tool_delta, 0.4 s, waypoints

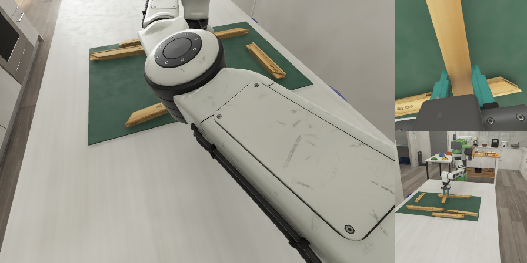R -5 360 511, 0 100 0, 92 0 39, 33. Base. Camera 427, 0 83 55, 100 0 0

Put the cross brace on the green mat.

R522416514500500492467 B500500500
